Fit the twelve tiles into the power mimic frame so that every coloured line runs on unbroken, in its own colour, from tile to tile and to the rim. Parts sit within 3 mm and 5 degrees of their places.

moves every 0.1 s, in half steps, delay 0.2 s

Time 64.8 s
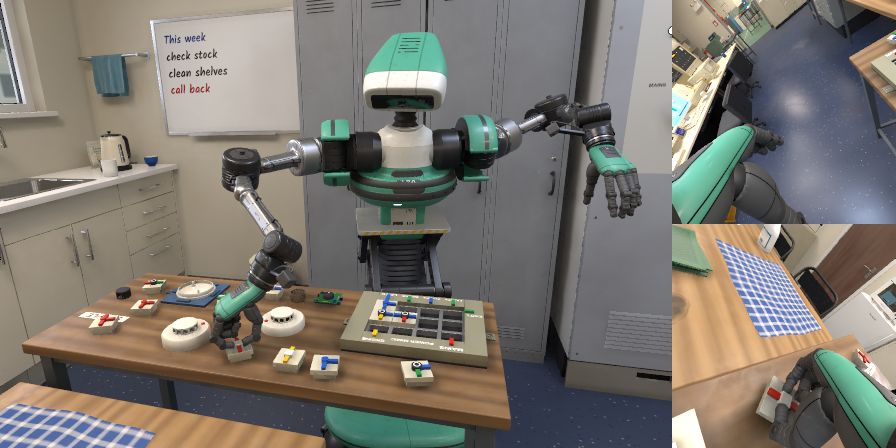C517 R448619438496600499407496463006t517530606i518558608m507544574r490540566l478539559e438543521 L649566491500600501499499600096t515512623i521394624m504394625r487393622l472396602e668517598

Ri501495497
Rt500504498m500500497r500500497l501500497
Rm500500497r500500497
Rm500500497l501501498
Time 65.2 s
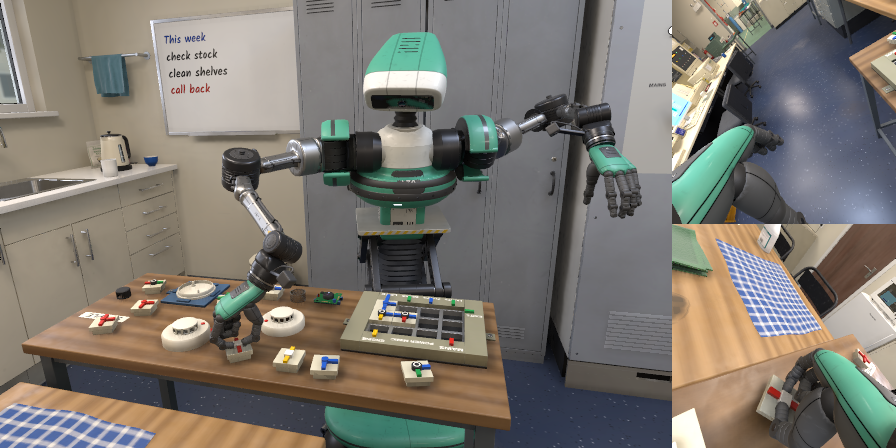C517 R448619438496600499407496463004t518532606i519559608m507544571r490540564l479539557e438543521 L649566491500600501499499600096t515512623i521394624m504394625r487393622l472396602e668517598

Rm500500497r500500497l500500498
R498500501
R498488501m500500497r500501497l500500498
R501472502e497484503
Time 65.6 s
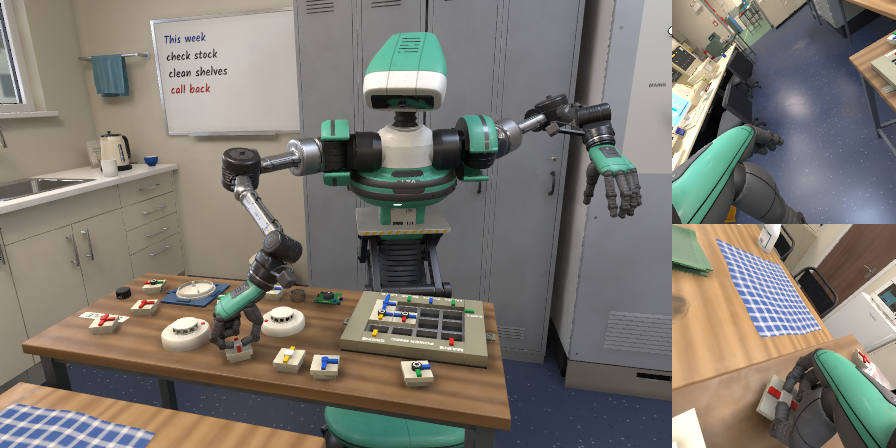C517 R448619438496600499407496463004t518533606i518559608m507544568r490540561l479540555e438543521 L649566491500600501499499600096t515512623i521394624m504394625r487393622l472396602e668517598

R507450502500498500500m500500497r500501498e493474506
R519438501500494500500m500501498r500501498l500501499
R547448504500488500500
R574466505500480500500
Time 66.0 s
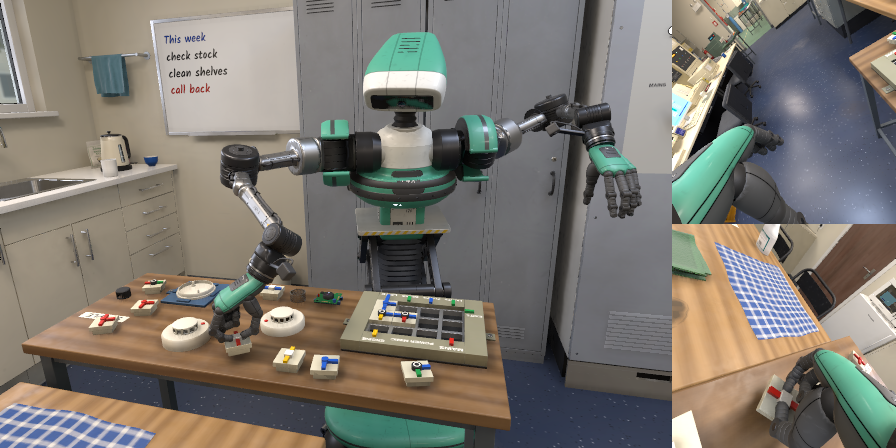C517 R448614438496600499407496463004t518533606i518559608m507544565r490541558l479540552e437540522 L649566491500600501499499600096t515512623i521394624m504394625r487393622l472396602e668517598

R595484507500474500500m500501499r499501499l500501499
R607494506500470500500e521494478
R612500509500468500500e524492475
R612500509500468500500e528494472
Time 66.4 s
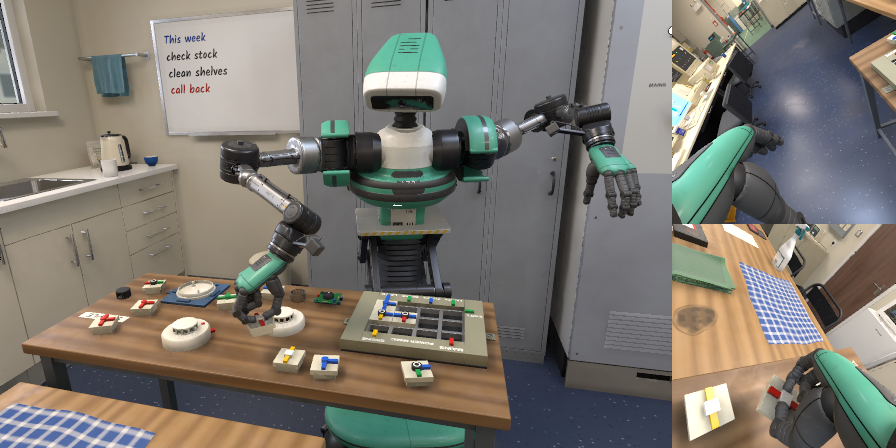C517 R459606439496600499412496453005t518533606i518559608m507545563r490542556l479541551e438538521 L649566491500600501499499600096t515512623i521394624m504394625r487393622l472396602e668518598

R612502509502468499500e533500468
R614498506502468499500e537498467
R614498506499468498500e542498466
R612500509499468498500e543500468
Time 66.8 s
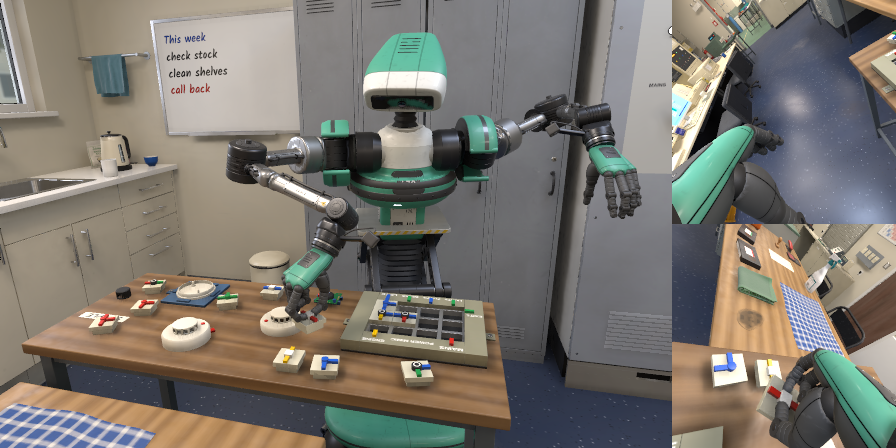C517 R487606441496600498427496431005t518533606i518559608m507546562r490542556l478542551e444537515 L649566491500600501499499600096t515512623i521394624m504394625r487393622l472396602e668517597

R612500509499468498500e545500469
R612500509500468500500e551500467
R612498507500468500500e556500468
R610500507500468500500e555502473
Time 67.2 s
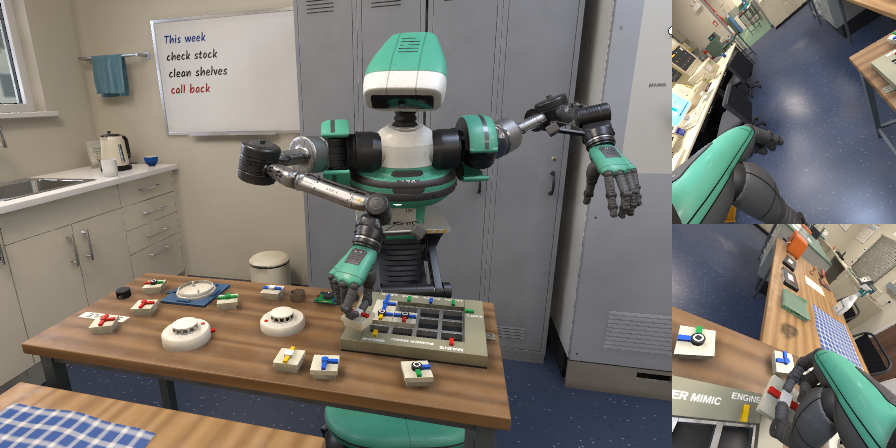C517 R511606443497600497446496416005t518533606i518559608m507546562r490542556l478542551e454537508 L649566491500600501499499600096t515512623i521394624m504394625r487393622l472396602e668517598

R600504508499472498500e552504478
R583510507499476498500e549506481
R553514504499484498500
R528514503500492500500
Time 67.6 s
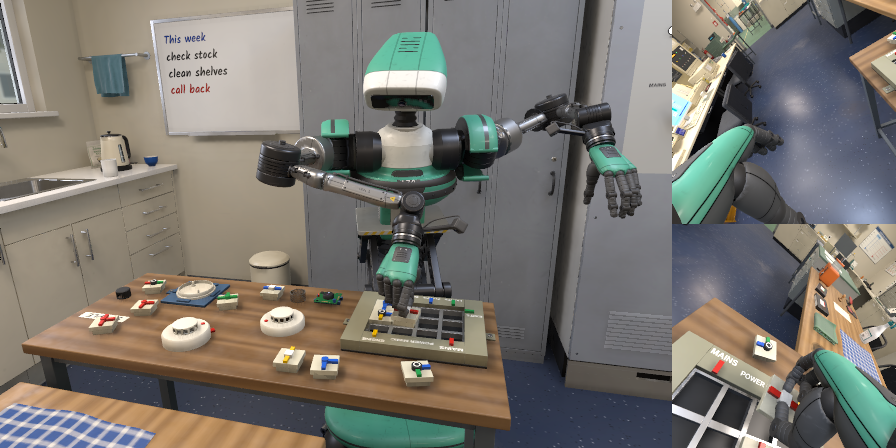C517 R532606444498600497464496407005t518533606i518559608m507546562r490542556l478542551e466537501 L649566491500600501499499600096t515512623i521394624m504394625r487393622l472396602e668517598

hold
R502502499
R500500500499500498500
hold
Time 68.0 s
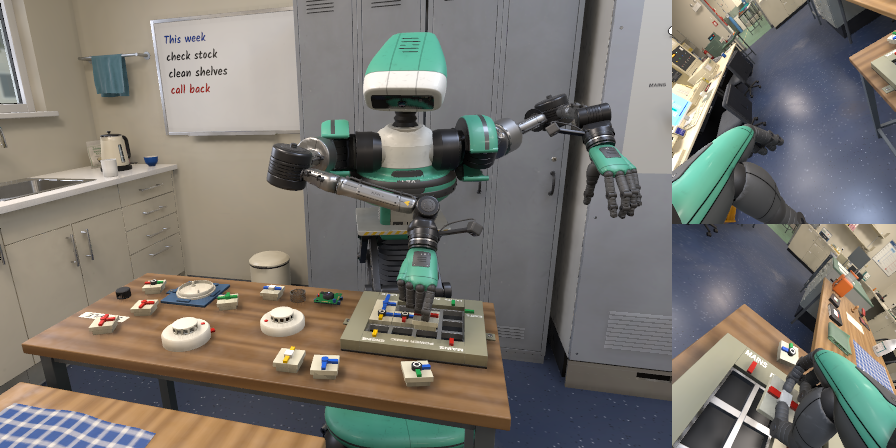C517 R543609445498600497474496404005t518533606i518559608m507546562r490542556l478542551e472538499 L649566491500600501499499600096t515512623i521394624m504394625r487393622l472396602e668517598

hold
R501504502500498500500
R501510502498496499500
R501516502498496499500
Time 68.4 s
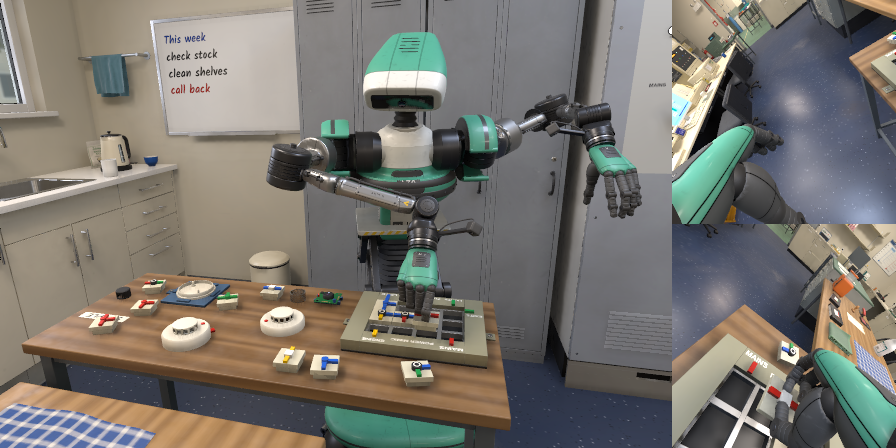C517 R543609445499600497474496404005t518533606i518559608m507546562r490542556l478542551e471539499 L649566491500600501499499600096t515512623i521394624m504394625r487393622l472396602e668517598

R502518501499496498500
R501516502
R500514500
R500510500
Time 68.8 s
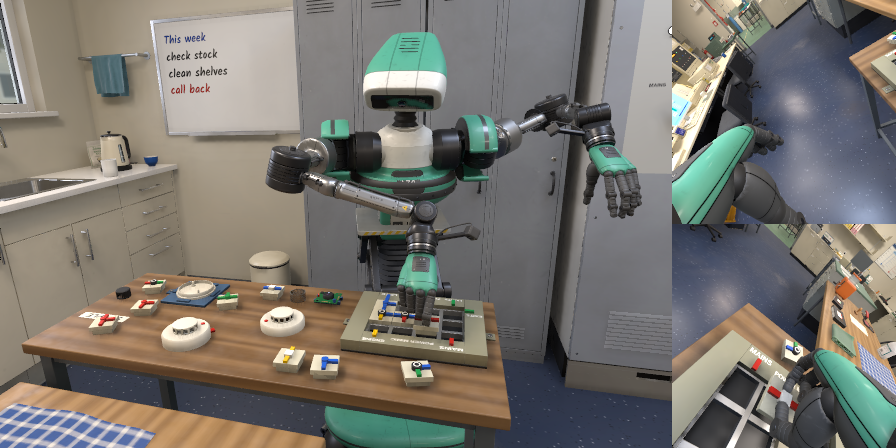C517 R543612445500600496477496403005t518533606i518559608m507546562r490542556l478542551e471540499 L649566491500600501499499600096t515512623i521394624m504394625r487393622l472396602e668517598

R501506502
R501504504
R503502503
R501500498
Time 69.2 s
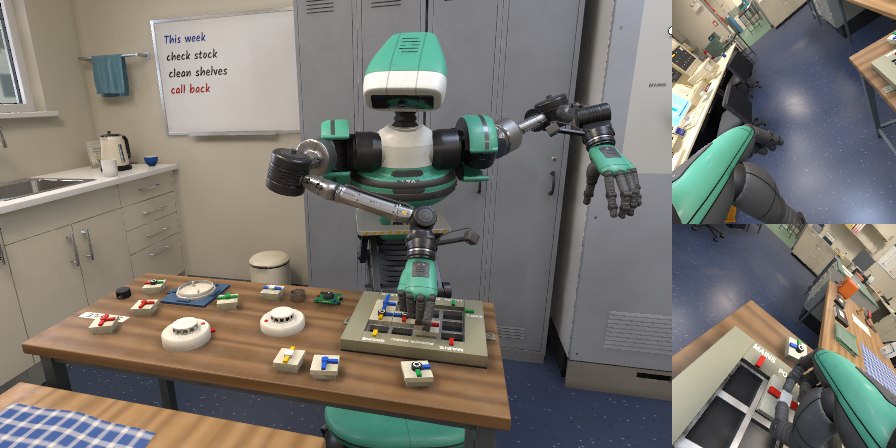C517 R543615446500600496477496403005t518533606i518559608m507546562r490542556l478542551e471542499 L649566491500600501499499600096t515512623i521394624m504394625r487393622l472396602e668517598

R498500494
R498500501
R497500505
R497500503
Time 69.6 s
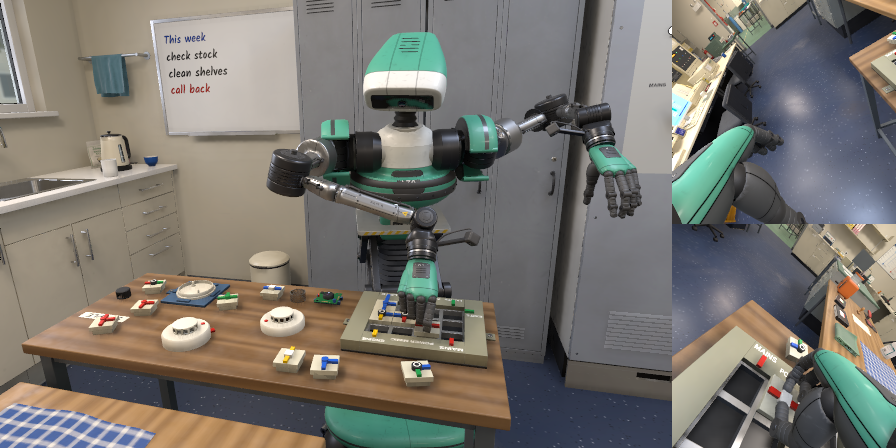C517 R543615445500600496477496403005t518533606i518559608m507546562r490542556l478542551e471542499 L649566491500600501499499600096t515512623i521394624m504394625r487393622l472396602e668517598

R497502497
R502502499
R505500503
R504500499
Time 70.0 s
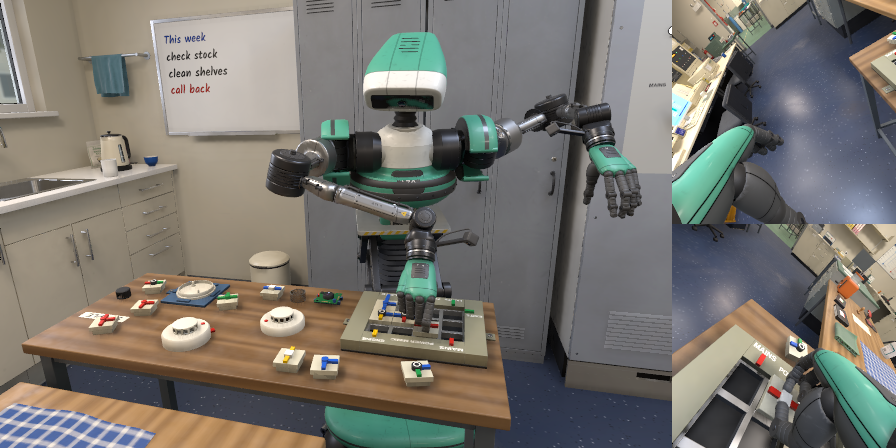C517 R543615445500600496477496403005t518533606i518559608m507546562r490542556l478542551e471542500 L649566491500600501499499600096t515512623i521394624m504394625r487393622l472396602e668517598

R501502496
R499504498t498503498i501493496r500501500
R499506502
R499512502
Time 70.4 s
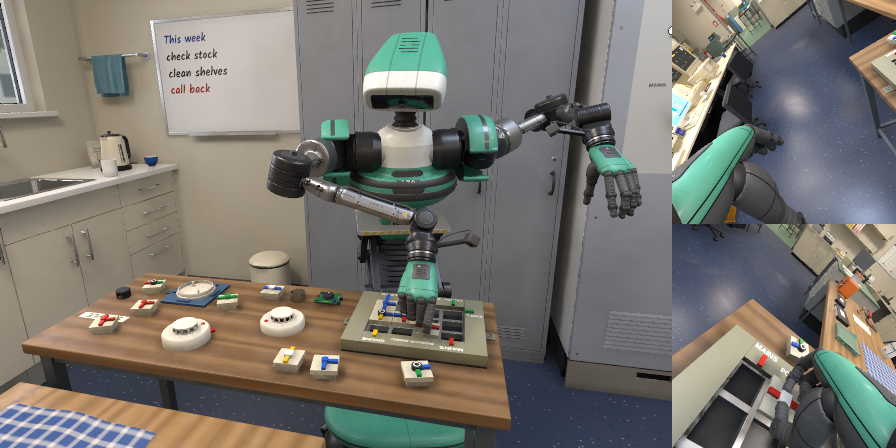C517 R543616445500600496477496403005t518533606i518560608m507546562r490542556l478542551e471543499 L649566491500600501499499600096t515512623i521394624m504394625r487393622l472396602e668517597

R498512501
R500508500
Re504494499
hold
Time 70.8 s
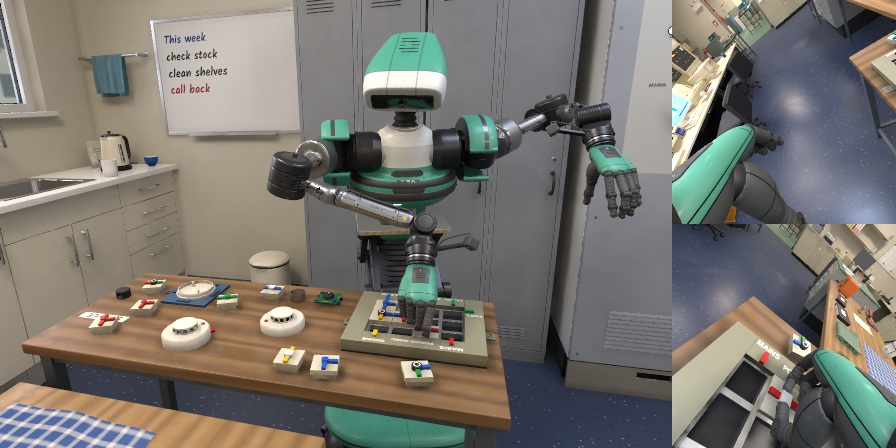C517 R543618445500600496477496403005t517533606i518560608m507546562r490543556l478542551e471544499 L649566491500600501499499600096t515512623i521394624m504394625r487393622l472396602e668517598

hold
Rt500502500i501495498
Rt500501499i500498499
Rt500499500i500501500
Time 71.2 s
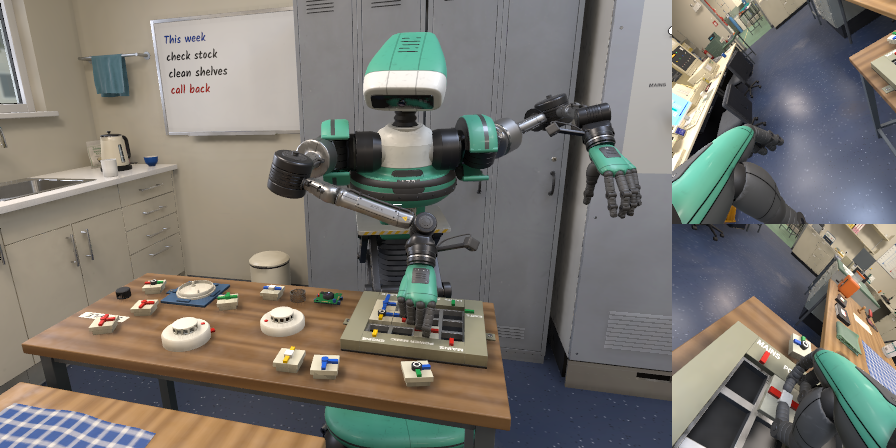C517 R543618445500600496477496403006t517532606i518560607m507546562r490543556l478542551e472543499 L649566491500600501499499600096t515512623i521394624m504394625r487393622l472396602e668517598

Rt500498500
Rt500497501i500502500
Rt500497501i500503500
Rt500494501i499507500m500499502r500499501l500499501
Rt499492500i498510500m500498506r500500503
Rt500490501i499507500m500498507r500499504l500499504
Rt500491501m500499507r500499503
Rm500500506r500498506l501499506
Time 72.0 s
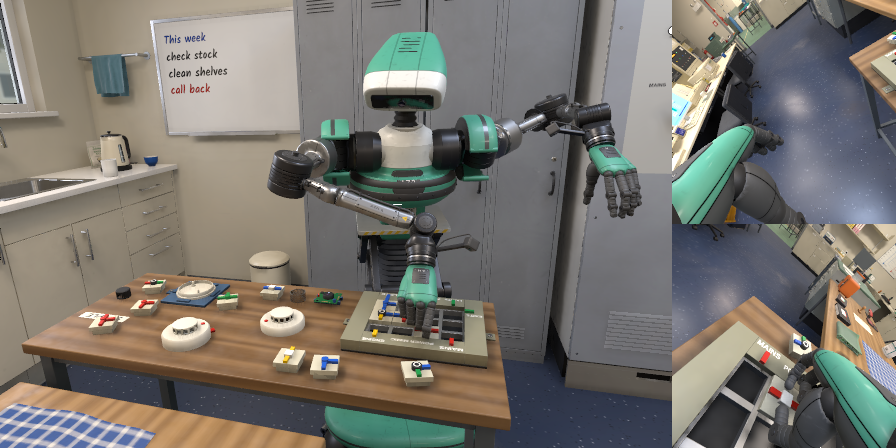C517 R543618445500600496477496403014t517527605i517567607m507544565r490542557l478541551e472543499 L649566491500600501499499600096t515512623i521394624m504394625r487393622l472396602e668517598

Rt500499501r500498506l501499505
R500500500t500504500i500497499m500500501r500499504l501499503
R500488500t501507499i501494498m500500497r500500498l501501498
R496474499t501507499l501500497
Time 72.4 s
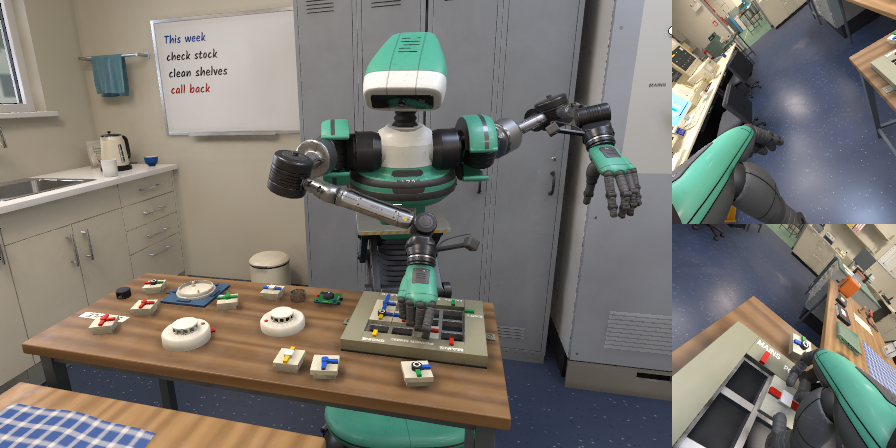C517 R543618445500600496477496403022t517521606i517571607m507543573r490540564l478539558e472543499 L649566491500600501499499600096t515512623i521394624m504394625r487393622l472396602e668517598

R484462496500490500500t500505499i500496499m500500497l501500497
R467458494500478500500t500497501i499504502m500500504r500500502l500500502
R442468487500462500500r500501503
R421482482500448500500l500500503e405480549
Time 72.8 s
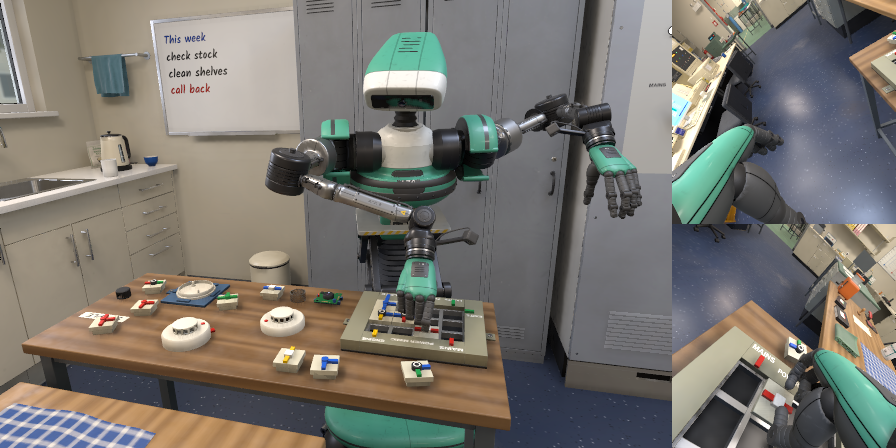C517 R542613445500600496480496402011t517528605i518565605m507543570r490540562l479539556e469541500 L649566491500600501499499600096t515512623i521394624m504394625r487393622l472396602e668517598

R407494480500440500500r500500502e402482560
R405498478502436499500e417488560
R411500479502440499500l500500501e436492553
R420498480499446498500e455488541
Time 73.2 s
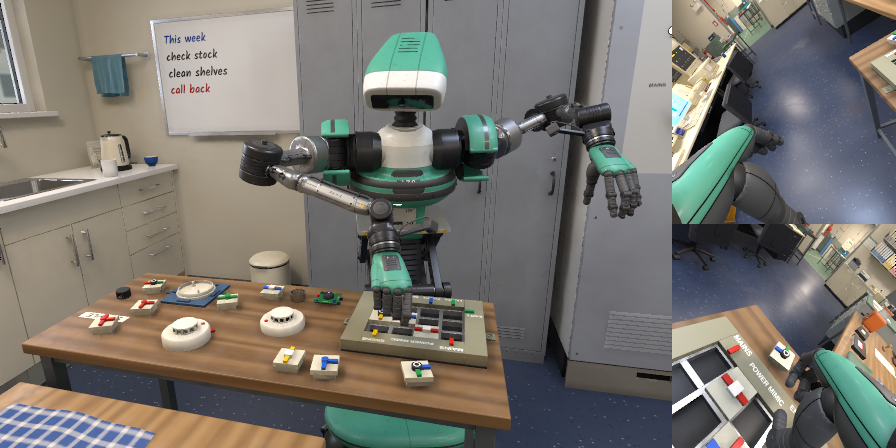C517 R527609442500600496515496401018t517524606i517569608m507543575r490541565l479539559e451536509 L649566491500600501499499600096t515512623i521394624m504394625r487393622l472396602e668517598

R424498481498450499500e469490531
R428496480498452499500e476508525
R431500482500454500500e481534520
R427500483500450500500e487554512
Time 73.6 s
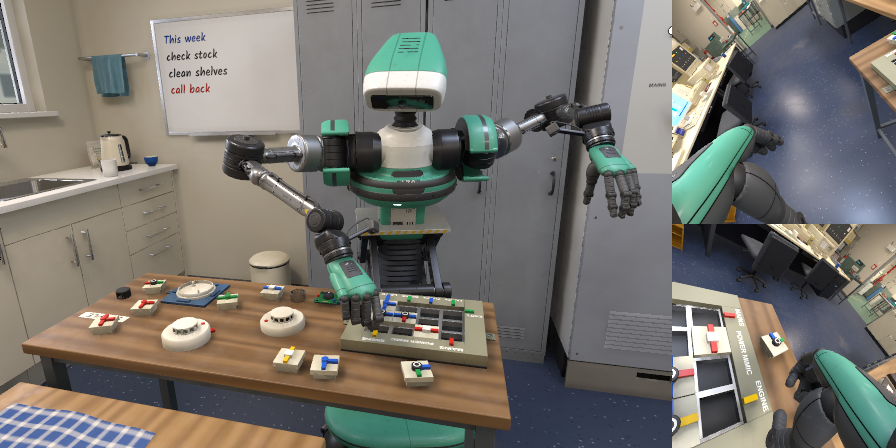C517 R509609437502600498553497415018t517524606i517569608m507543575r490541566l479539560e440534519 L649566491500600501499499600096t515512623i521394624m504394625r487393622l472396602e668517598

R418500481500444500500e497560505
R414500480498440501500e513550488
R416500479498440501500
R427504483498446501500
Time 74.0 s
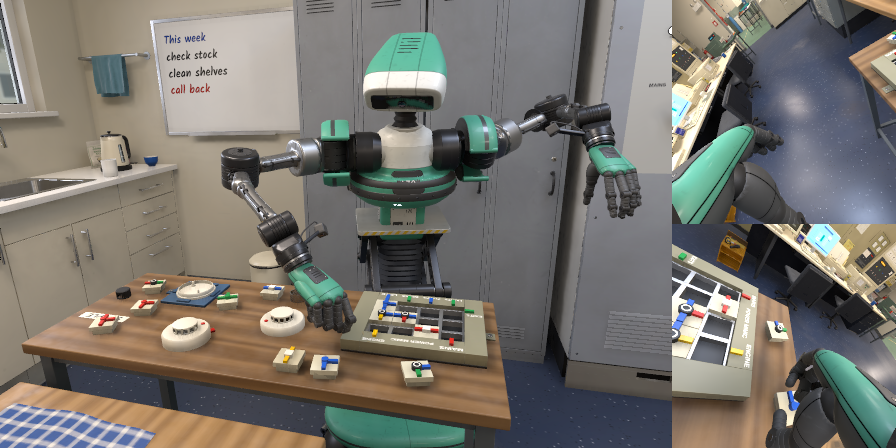C517 R492609433503600499580497440018t517524606i517569608m507543575r490541566l479539560e438544522 L649566491500600501499499600096t515512623i521394624m504394625r487393622l472396602e668517598

R449504487499462498500
R469504494500478500500
R487502497
hold
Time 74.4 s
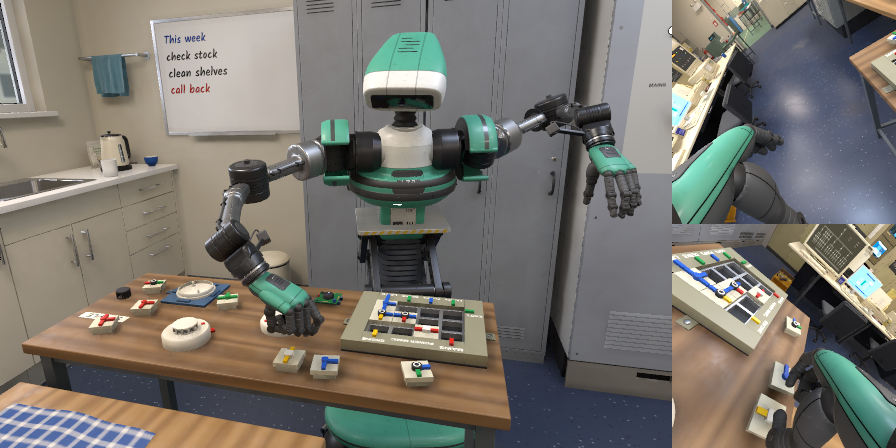C517 R477610430504600499596496474018t517524606i517570608m507543575r490541566l479539560e445549515 L649566491500600501499499600096t515512623i521394624m504394625r487393622l472396602e668517598

hold
hold
R498508499
R497516497
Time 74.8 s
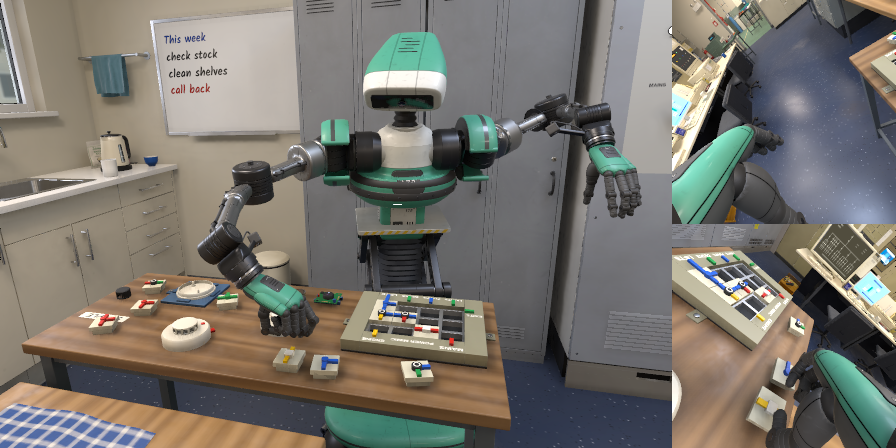C517 R476610429504600500597496477018t517524606i517570608m507543575r490541566l479539560e447550513 L649566491500600501499499600096t515512623i521394624m504394625r487393622l472396602e668517598

R499526496498500501500
R501532496
R499534496
R498530499501500502500
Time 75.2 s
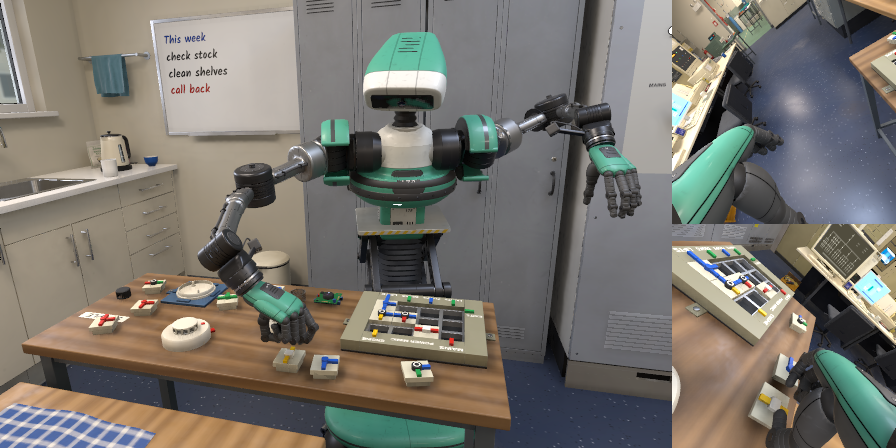C517 R475614429504600499597496477018t517524606i517570608m507543575r490541566l479539560e448551513 L649566491500600501499499600096t515512623i521394624m504394625r487393622l472396602e668517598

R500520500
R500512500
hold
hold
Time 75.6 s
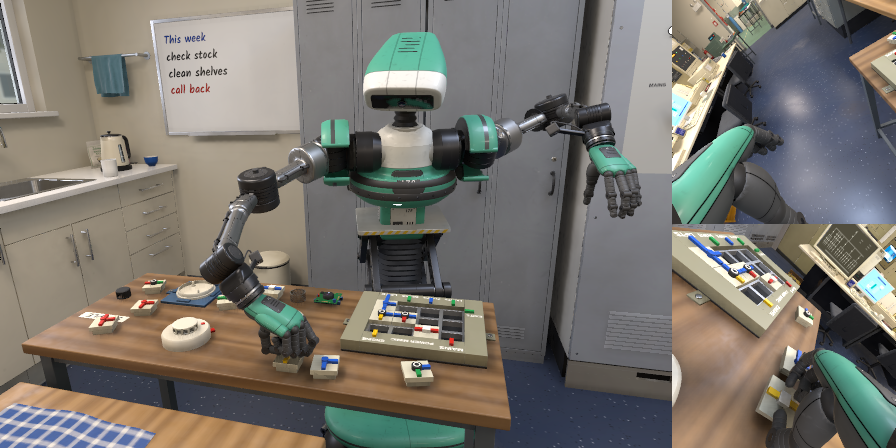C517 R475620428503600499597497477018t517524606i517570608m507543575r490541566l479539560e450554512 L649566491500600501499499600096t515512623i521394624m504394625r487393622l472396602e668517598

Rt499500501
hold
hold
R500502500
R500504500
hold
R500506500
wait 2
